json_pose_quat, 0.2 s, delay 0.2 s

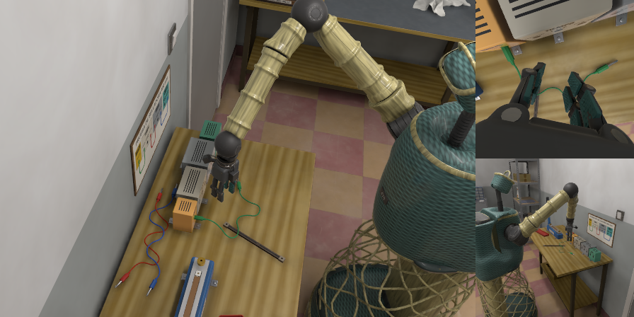R 708 -158 117, 0 0 -100, -76 -65 0, 45. Camera 930 1011 1518, -15 -68 -72, -99 13 8
{"arm": {"position": [0.708, -0.158, 0.117], "rotation": [0.001, 0.908, -0.419, 0.002], "gripper": 0.045}}

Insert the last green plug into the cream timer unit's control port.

{"arm": {"position": [0.636, -0.240, 0.097], "rotation": [0.003, 0.734, -0.679, 0.001], "gripper": 0.051}}
